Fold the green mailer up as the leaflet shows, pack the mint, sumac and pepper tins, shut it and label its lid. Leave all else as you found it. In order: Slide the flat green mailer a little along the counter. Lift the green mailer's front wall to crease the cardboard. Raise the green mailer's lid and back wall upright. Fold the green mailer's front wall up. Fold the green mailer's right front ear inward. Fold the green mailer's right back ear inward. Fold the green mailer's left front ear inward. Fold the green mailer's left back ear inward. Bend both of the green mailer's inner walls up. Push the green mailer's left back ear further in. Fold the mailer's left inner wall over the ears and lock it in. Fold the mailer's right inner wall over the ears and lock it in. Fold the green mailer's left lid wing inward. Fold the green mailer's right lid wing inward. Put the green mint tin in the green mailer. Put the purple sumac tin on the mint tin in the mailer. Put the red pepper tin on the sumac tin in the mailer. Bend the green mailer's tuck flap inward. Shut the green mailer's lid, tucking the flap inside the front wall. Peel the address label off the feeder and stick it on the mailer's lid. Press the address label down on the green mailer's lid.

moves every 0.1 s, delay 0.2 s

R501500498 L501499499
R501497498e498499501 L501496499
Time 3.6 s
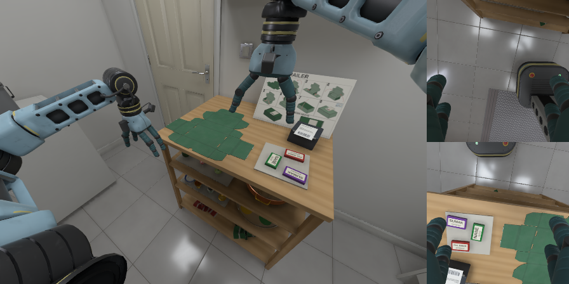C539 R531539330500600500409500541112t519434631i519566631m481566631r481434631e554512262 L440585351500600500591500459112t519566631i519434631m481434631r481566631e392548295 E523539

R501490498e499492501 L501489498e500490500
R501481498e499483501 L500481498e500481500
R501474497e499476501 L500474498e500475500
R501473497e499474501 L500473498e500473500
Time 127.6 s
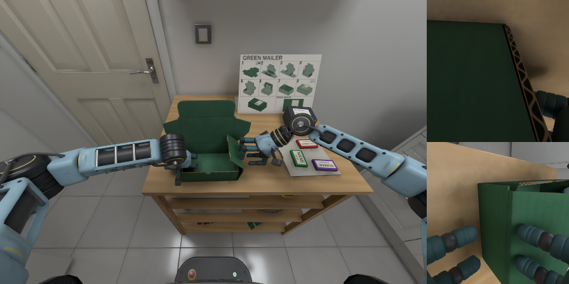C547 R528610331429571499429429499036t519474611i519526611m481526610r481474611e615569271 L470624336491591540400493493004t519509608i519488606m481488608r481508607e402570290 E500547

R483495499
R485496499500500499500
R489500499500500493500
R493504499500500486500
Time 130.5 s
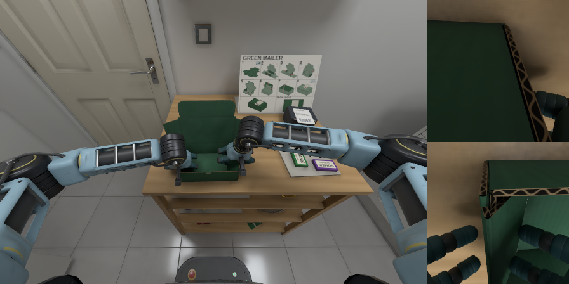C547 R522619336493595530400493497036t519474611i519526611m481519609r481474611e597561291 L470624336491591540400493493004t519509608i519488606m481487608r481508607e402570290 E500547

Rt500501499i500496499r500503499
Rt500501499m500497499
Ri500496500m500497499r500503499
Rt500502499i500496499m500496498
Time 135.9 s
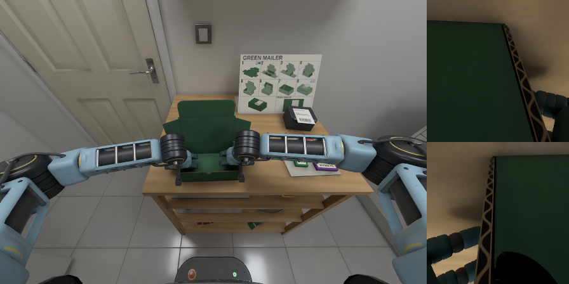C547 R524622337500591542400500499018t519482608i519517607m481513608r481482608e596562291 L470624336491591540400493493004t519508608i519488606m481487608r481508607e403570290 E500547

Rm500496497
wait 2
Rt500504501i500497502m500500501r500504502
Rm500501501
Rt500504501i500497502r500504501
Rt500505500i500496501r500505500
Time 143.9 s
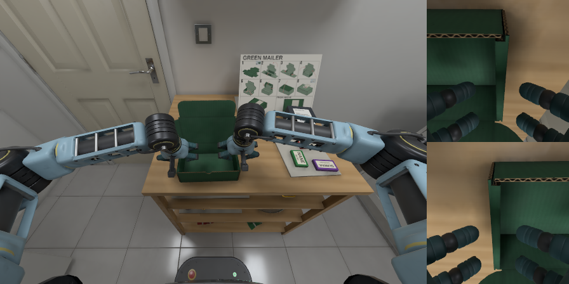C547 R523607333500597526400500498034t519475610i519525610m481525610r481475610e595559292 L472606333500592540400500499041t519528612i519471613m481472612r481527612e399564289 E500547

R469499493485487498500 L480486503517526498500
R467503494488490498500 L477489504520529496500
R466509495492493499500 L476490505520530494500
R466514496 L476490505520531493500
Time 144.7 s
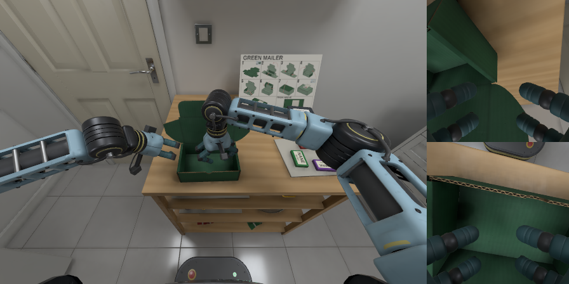C547 R504608329501600499402501478034t519475610i519525610m481525610r481475610e574559300 L462595335533575557413501548040t519528612i519472612m481472612r481528612e379558263 E500547

R494531500 L475489510516529484500
R498525500 L473489512515529483500
R500519500 L473488513514528481500
R501517499 L476488514513527480500
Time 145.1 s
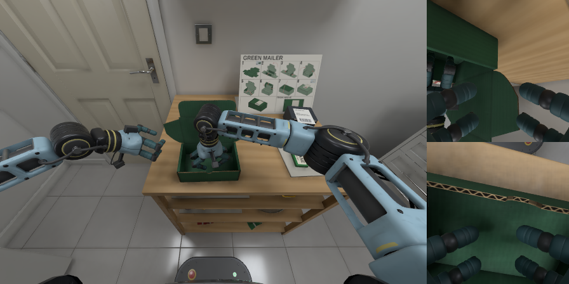C547 R499619329501600499402501478034t519475610i519525610m481525610r481475610e569564301 L455592337562559552435502576040t519528612i519472612m481472612r481528612e374555248 E500547

R501516499 L488490521512520482500
R501514499 L500494530509512486500
R501510499 L509498537506505489500
L513502540504501491500
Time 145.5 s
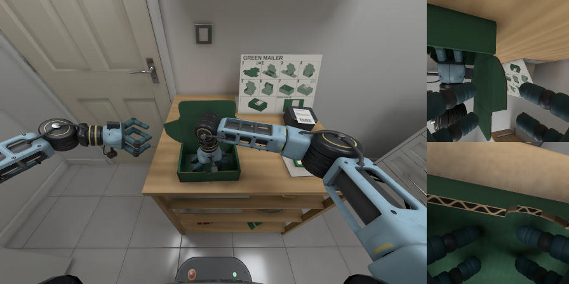C547 R499625330501600499402501478034t519475610i519525610m481525610r481475610e569566300 L448588342585538536461501592040t519528612i519472612m481472612r481528612e375557250 E500547

R502505499 L514504541503500492500e518518539
Ri500501501 L514504539503499493500e519516537
L511503529502499495500
hold
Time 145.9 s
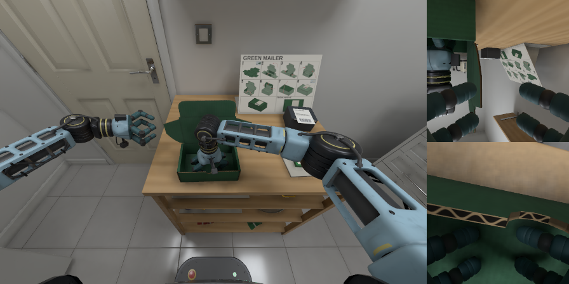C547 R499627330500600500402500478034t519475609i519525609m481525609r481475609e569567300 L451588354591525533466500594040t519528612i519472612m481472612r481528612e379564263 E500547

Rt500499501m500501501r500499501
hold
hold
Ri500502502 L509499500
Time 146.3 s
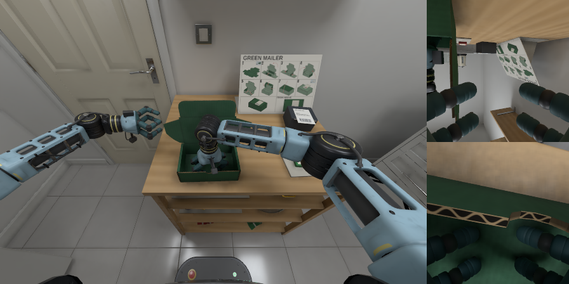C547 R499627330500600500402500478034t519475609i519525609m481525609r481475609e569567300 L453589361592520534465500594040t519528612i519472612m481472612r481528612e383566269 E500547

L517499500
Rm500502502 L524499500501499501500
L525499499
L521499493500501501500
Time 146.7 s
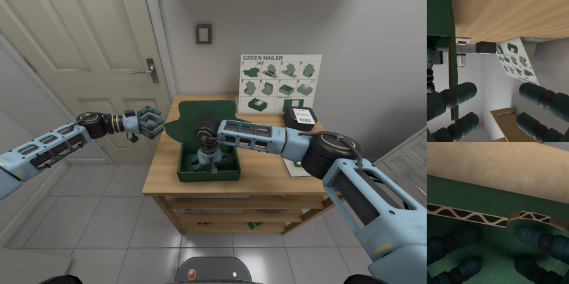C547 R499627330500600500402500478034t519475609i519525609m481525609r481475609e569567300 L455589362592521534465501594040t519528612i519472612m481472612r481528612e384567270 E500547

L517499486500504500500
Rt500499501r500499501 L515499481500506500500m500497502
Ri500503502 L513499478500506500500m500496503
Rm500503502 L514499478500506501500m500495503
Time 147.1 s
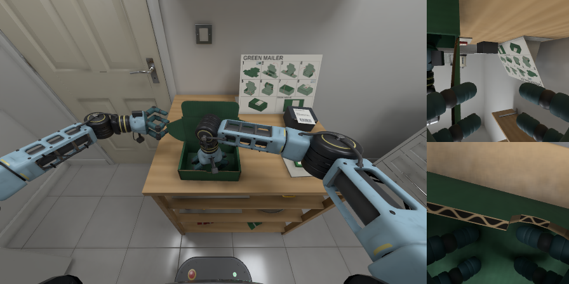C547 R499627330501600500402501478034t519475610i519525609m481524609r481475609e569567300 L461589360592521533466500594040t519528612i519472612m481475610r481528612e384567270 E500547

L514499479500506501500m500495503
Rm500504502 L515499480500506501500
L516500481500507500500
Ri500504503m500504503 L519500484500507500500
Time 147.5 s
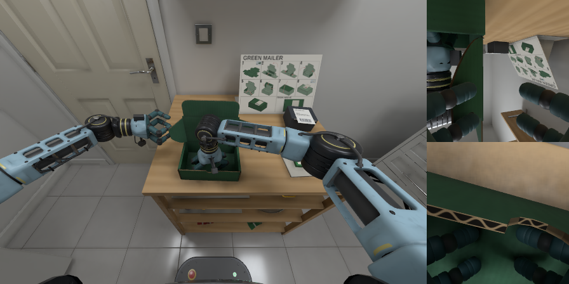C547 R499627330501600500402500478034t519475610i519525609m481524609r481475609e569567300 L465588353594521527473500596040t519528612i519472612m481472612r481528612e383567269 E500547

L521499487500508500500
Rr500498502 L523499491500508500500
L524499494500508500500
Rm500505503 L524499497500507500500
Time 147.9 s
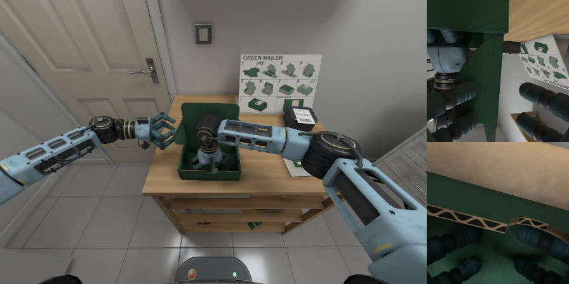C547 R499627330500600500402500478034t519475610i519525609m481524609r481475609e569567300 L470589348596521519480500598040t519528612i519472612m481471613r481528612e383567269 E500547

Ri500505503 L525500500500507501500
L525500501500509501500
L524500502500510500500
L518499502500507500500m500499500
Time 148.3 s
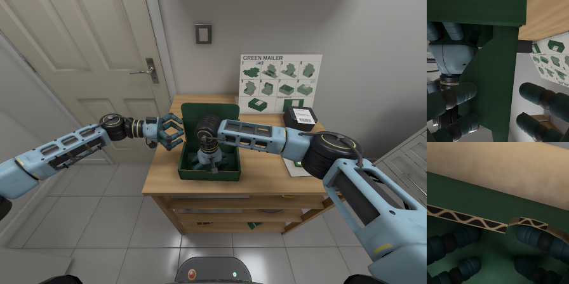C547 R499627330500600500402500478034t519475610i519525609m481525609r481475610e569567300 L478588346597521511489500599040t519528612i519472612m481471613r481528612e387569274 E500547

hold
Rm500506503
Ri500506503
hold
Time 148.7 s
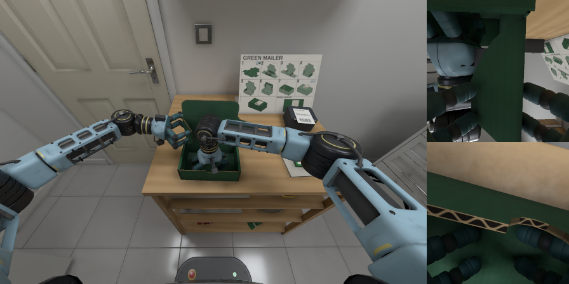C547 R499627330500600500402500478034t519475610i519525610m481525610r481475610e569567300 L483588346598521502498500600040t519528612i519472612m481471613r481528612e391570279 E500547

Rt500498502
L501500500t500498497i500503497r500498497
Rt500498501 L501500501m500499500
L501500502t500499499m500500501r500497498
Rr500498501 L501500503t500501501i500504499m500501500r500500501
L501500503i500504500r500501501
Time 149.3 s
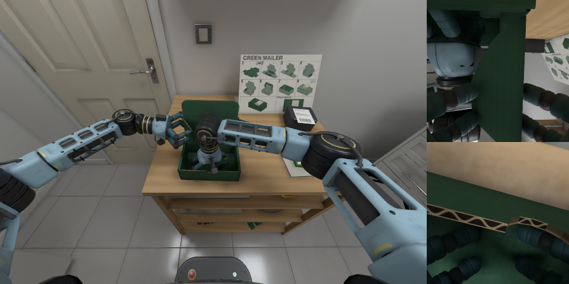C547 R499627330500600500402500478035t519475610i519526610m481526610r481475610e569567300 L484588347598521502498500600036t519526610i519474610m481471613r481526610e391570280 E500547

L501500504i500505500m500501500
R501506498500500500500 L502500503i500505500
Rm500505502 L502500503i500505500
L502500503i500505500
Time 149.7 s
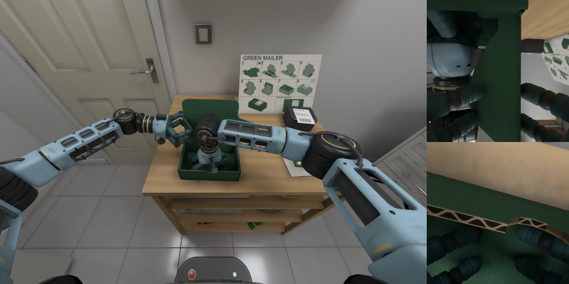C547 R499627330500600500402500478035t519474610i519526610m481526610r481475610e569567300 L484588348598521502498500600032t519527612i519479609m481471613r481526611e392570281 E500547

L501500504i500505500
L501499504t500499500i500501500r500499500
L501499504t500496498i500504497m500505498r500495498
hold
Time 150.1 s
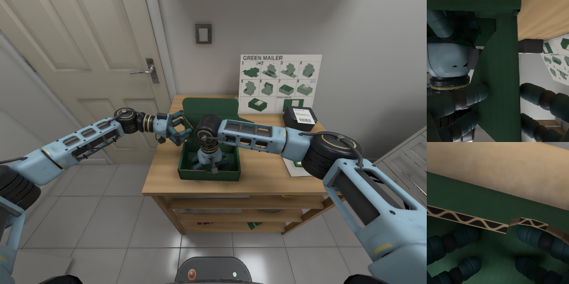C547 R499627330500600500402500478035t519474610i519526610m481526610r481475610e569567300 L484589349598521502498500600028t519527612i519483610m481471613r481527611e393570281 E500547

Li500504497m500505497
Li500504499m500503498r500496498
L501500500t500498498i500507499m500504497r500495497
Lt500496498i500508499m500503497r500494497
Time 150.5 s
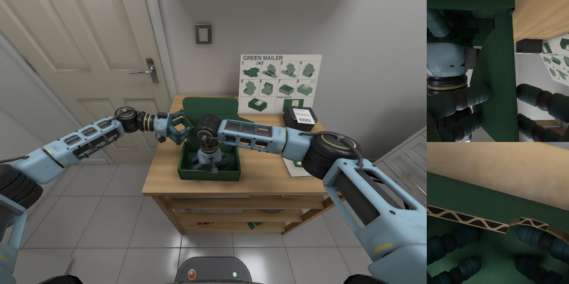C547 R499627330500600500402500478035t519474610i519526610m481526610r481475610e569567300 L484588350598521502498500600022t519524610i519485608m481476611r481524610e393570282 E500547

Rm500504502r500497500 Lt500497498
Ri500505502
Li500504498m500501499r500496498
Lt500497499i500506497m500503498r500494497
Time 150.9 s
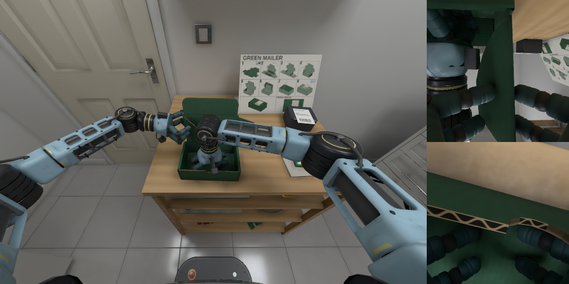C547 R499627330500600500402500478035t519475610i519526610m481526610r481474610e569567300 L484588350598521502498500600014t519520608i519490608m481479608r481520609e393570282 E500547

Lr500493497
Lt500497499i500506497m500504498
Lt500496499i500507496m500504498r500493496
Lt500496499i500507497m500504499r500493496
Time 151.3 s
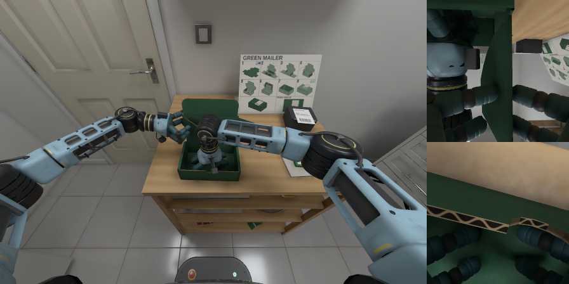C547 R498627330500600500402500478035t519475610i519526610m481526610r481475610e569567300 L484588350598521502498500600009t519518607i519493607m481482606r481517608e393570282 E500547

Lt500496499i500508496m500504499r500492496
Ri500504502 Lt500496499i500508496m500504499r500492496
Lt500496499i500509495m500504499r500493496
Rm500504501 Lt500496498i500509494m500505498r500493496
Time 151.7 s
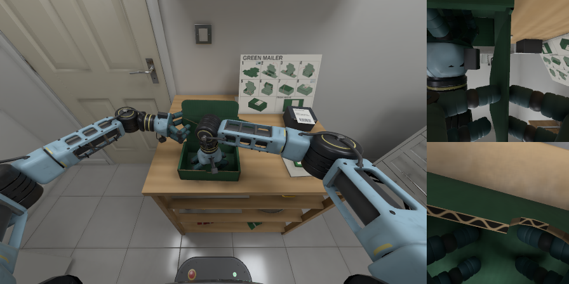C547 R498627330500600500402500478035t519475610i519526610m481526610r481475610e569567300 L484588350598521502498500600002t519514606i519496607m481486605r481513607e393570282 E500547

Lt500496498i500510493r500493496
Lr500492495
Lt500495497i500511491m500502499
Rt500496504i500507505m500507504r500495503 Lt500496498i500509494r500494496
Rt500495504i500508505r500494503 L500499498t500499499i500503498m500500501r500498499
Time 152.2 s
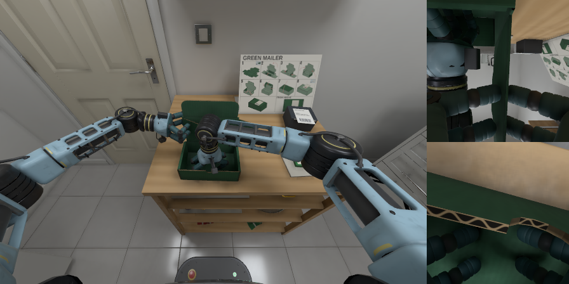C547 R499627330500600500402500478035t519475610i519526610m481526610r481475610e569567300 L484588350598521502498500600000t519513607i519496608m481491603r481511607e393570282 E500547

Rt500495504m500508505r500494504 L499499495t500501500i500499500m500498501r500502500
Rt500494504i500508505r500494503 L499500492t500504500i500497500m500496501r500504500
R501507498i500508505m500507504r500494503 L498500490t500505500i500495500m500494501r500506500
L497500490t500514504i500477502m500485506r500515502
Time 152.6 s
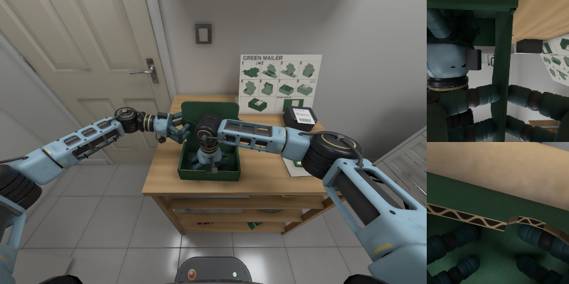C547 R498626330500600500402500478037t519474611i519527612m481527612r481473612e569567300 L484588349598521502498500600003t519514607i519495608m481491604r481512608e393570282 E500547

Rt500495503 L496500491t500514505i500473502m500485507r500516503
L488500493500498500500t500513505i500482502m500485507e490494490
Ri500507503 L480500495500495500500t500503501i500494501m500488505r500504501
L473500495500493500500t500500499i500499500m500490503r500501500
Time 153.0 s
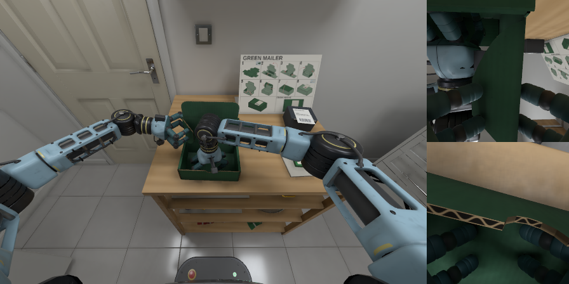C547 R498626330500600500402500478040t519472613i519528613m481529613r481471613e569567301 L483588346598521502498500600037t519528612i519474611m481477609r481526610e391570280 E500547

R502506499t500495502 L470499495500493500500t500500499m500497501
R502495498m500505502 L469498495500493500500t500498500i500503499m500504498r500496499
R503481498500499500500r500496501 L470497495500493500500t500496499i500507498m500509496r500493498
R504468498502498505500t500498501i500503502m500502501r500499501 L470497494500493500500t500499499i500499500m500501498r500501500
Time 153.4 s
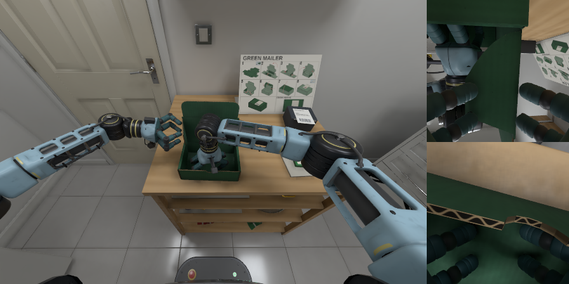C547 R499626330500600500402500478041t519471613i519529613m481529613r481471613e569567301 L474588345597521510490500600038t519528612i519474611m481471613r481527611e386568274 E500547

R506459498504497510500t500504498i500494497m500494498r500505498 L472496492500493500500i500497501m500499500r500503501
R510458496506495515500t500509496i500487494m500488495r500511496 L480496493
R513460496508492518500t500502499i500497499m500497499r500503499 L490498494499498501500i500498501m500498501
R519463494509487520500t500504498i500494498m500494497r500506497 L500499486495500507500
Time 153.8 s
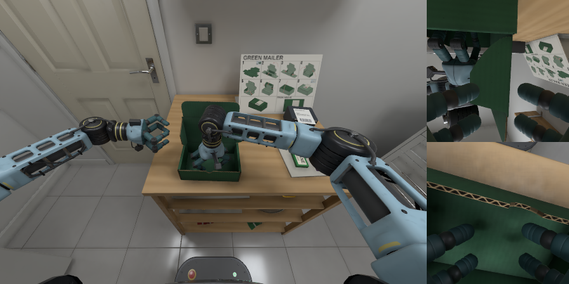C547 R500616329494600502403494476042t519471614i519529614m481528614r481472613e573564300 L464587343596521518482500598036t519526611i519474611m481474611r481526611e381565265 E500547

R524466492510482520500t500497500i500504500m500505500r500495500 L506500474490500513500
R528467489510479519500m500504500r500496501 L508499463486500517500
R530469489512478519500r500495501 L510499458484501519500
R535474497517478516500 L510500457484501519500
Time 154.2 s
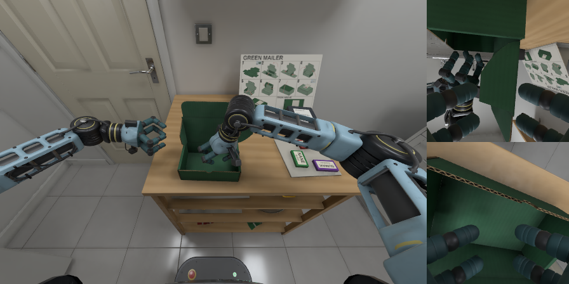C547 R505604327471595510411477460035t519474612i519525612m481525611r481476611e589563294 L463588338594530517481505598038t519527611i519473611m481473611r481527611e378562261 E500547

R541481508522480513500 L510500458483501520500
R545486515526482513500e550499450 L510500459483501520500
R547489518527483514500 L512501461483499521500
R548489518527483515500 L519504473486489524500
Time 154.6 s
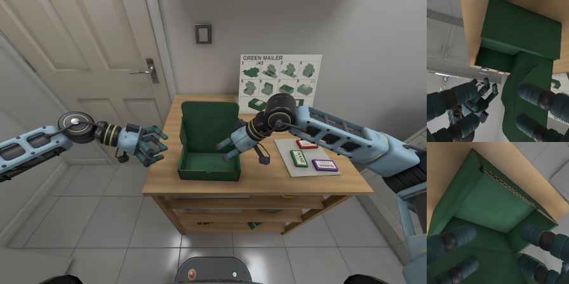C547 R516596328452585519428474436039t519472612i519528612m481528612r481472612e606563283 L465588325585552509479518596038t519527611i519473611m481473611r481527611e376557256 E500547

R548489518527483517500 L526507486488479527500
R548489519526483519500 L532508497490471528500
R548489521525484521500 L535508503490467528500e530487561
R549490523523484522500 L536508506489465528500
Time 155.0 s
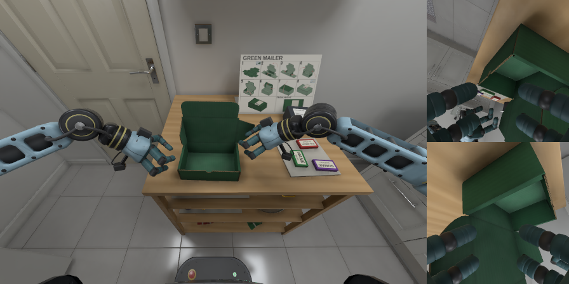C547 R530592334433568531446485417039t519472612i519528612m481528612r481472612e620563265 L471590317566574509460525588038t519527611i519473611m481473611r481527611e377555259 E500547

R546490524521486523500 L536509507488464527500
R529493529516490520500 L536509507486464526500
R510496534511495516500 L536510506484464525500
R493500538506498512500 L535510506481464524500
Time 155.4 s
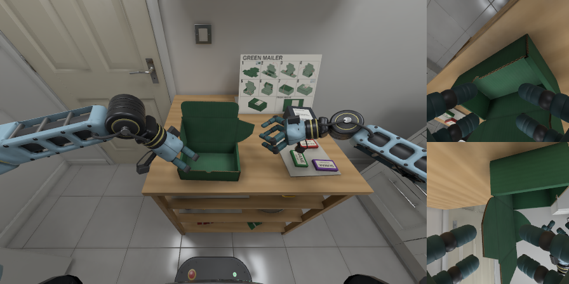C547 R545588341415542531464497407039t519472612i519528612m481528612r481472612e624564254 L482594318535592517424517563038t519527611i519473611m481473611r481527611e388550280 E500547

R486502539504499509500 L533511507480466521500
R483503540503500508500 L525516511485476515500
R483503537503500507500 L516521516
R486502526502501505500 L508526519
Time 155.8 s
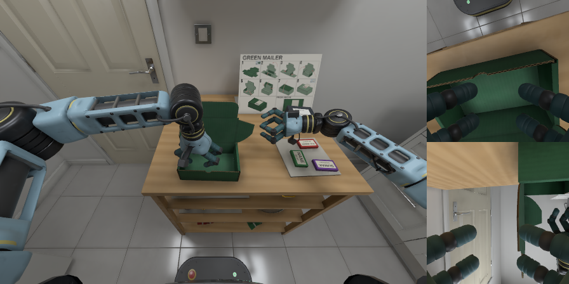C547 R545588353409527531468500405039t519472612i519528612m481528612r481472612e619571261 L492598320504600504404503527038t519527611i519473611m481473611r481527611e413545298 E500547

R490501513 L504529519
L502532515501500499500
L501535509
L500537506
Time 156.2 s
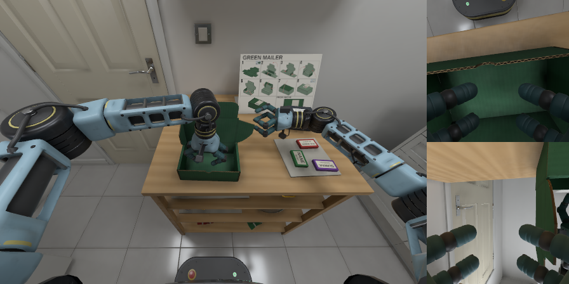C547 R541588362408521532467500406039t519472612i519528612m481528612r481472612e612576270 L496606326499600499402499519038t519527611i519473611m481473611r481527611e424548302 E500547

L499538503
L498531502
L498524500
L499518499
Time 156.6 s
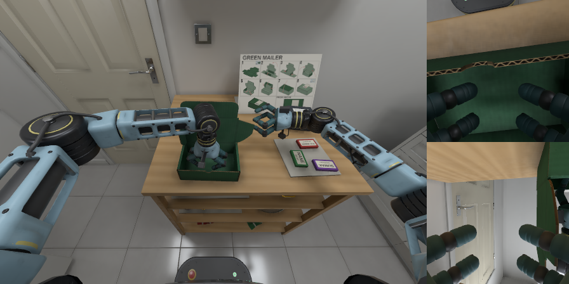C547 R541589362408521533467500406039t519472612i519528612m481528612r481472612e612576270 L496618329499600499402499520038t519527611i519473611m481473611r481527611e425553302 E500547

L499516499
L499516499
L499515499
L499510499
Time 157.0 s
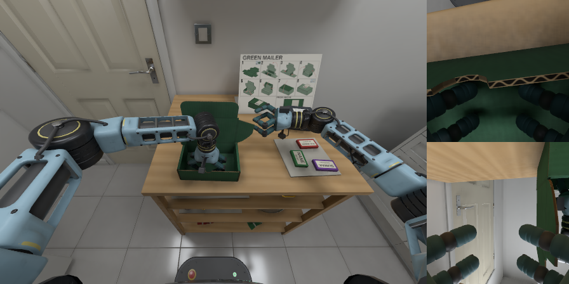C547 R541589362408521533467500406039t519472612i519528612m481528612r481472612e612576270 L496625329499600500402499520038t519527611i519473611m481473611r481527611e426557302 E500547

hold
hold
hold
Lt500501501i500499501
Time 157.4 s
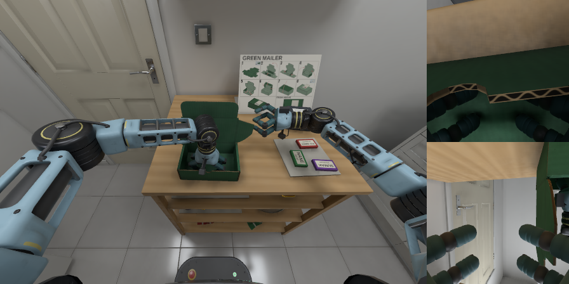C547 R541589362408521533467500406039t519472612i519528612m481528612r481472612e612577271 L496626330500600500402500520037t519526611i519474611m481474611r481526611e426558303 E500547

hold
Lr500501501
hold
R498499501 Li500498502m500498502
hold
L498508499t500502502
R499500500 Lr500502502
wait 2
R494500497500501500500
R488500494500503501500 Li500497503
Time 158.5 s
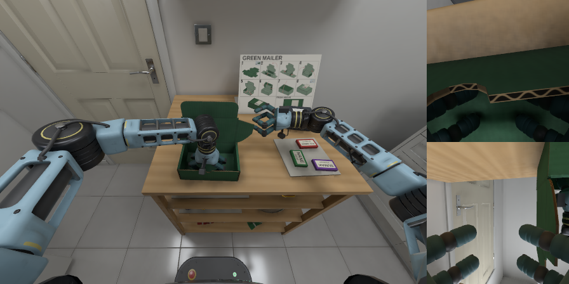C547 R541588363408521533467500406039t519472612i519528612m481528612r481472612e611577271 L496626330500600500402500520037t519526611i519474611m481474611r481526611e426558303 E500547

R484500492500505501500 Lm500497503
R483500490500505501500
R485500487499501500500
R486500483499498500500m500501501 Lt500502502r500502502
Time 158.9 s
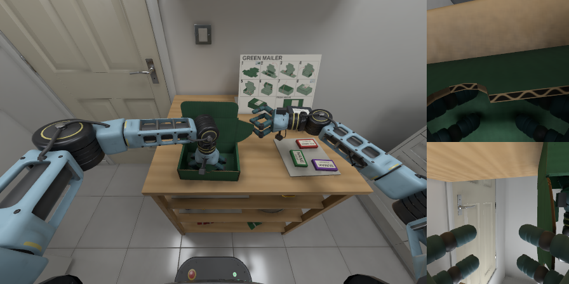C547 R538588361409521536463500407039t519472612i519528612m481527612r481472612e612577270 L496626330500600500402500520037t519527611i519474611m481474611r481527611e426558303 E500547

R487500481500495500500
R488500480500494500500 Li500496503m500496503
R487500480500493500500i500501501
R486500480500494500500 Lt500503502
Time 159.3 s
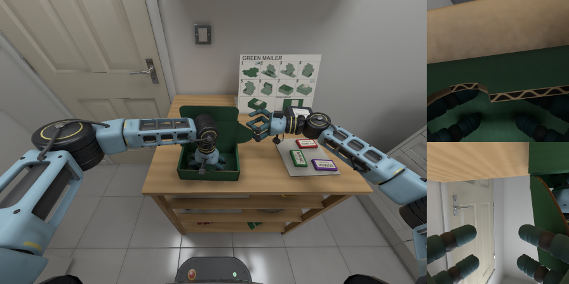C547 R534589356408521533466499406039t519472612i519527612m481528612r481472612e614577267 L496626330500600500402500520037t519527611i519474611m481474611r481527611e426558303 E500547

R485500481500494500500 Li500496503
R484500483500493500500i500502501 Lm500496503r500503502
R482499485500493500500 Li500495503
R479499488500492500500i500501500 Lm500495503
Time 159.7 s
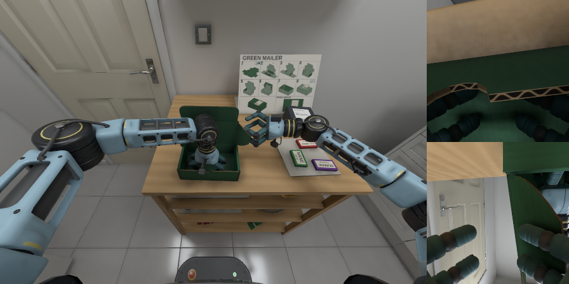C547 R529589350406520527472499404039t519472612i519528612m481528612r481472612e614577266 L496626330500600500402500520037t519527611i519474611m481474611r481527611e426558303 E500547

R477499492500492500500
R475499495500492500500i500500499
R474500499500493499500m500507503
R473500500500493499500m500508504 Li500494503
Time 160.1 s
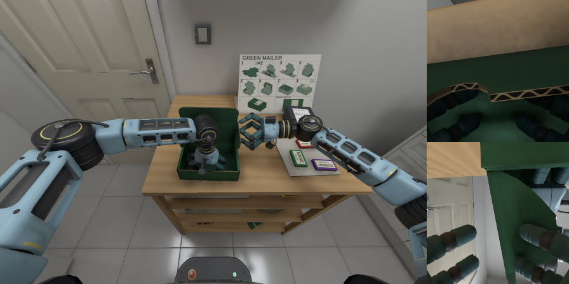C547 R523589346404520518481499402040t519472612i519528613m481523610r481472612e613578268 L496626330500600500402500520037t519527611i519474611m481474611r481527611e425558303 E500547

R474500502500492499500 Lm500494503
R476500502500491499500m500504502
R483500502500493499500 Lt500504502
R490500502 Li500494503
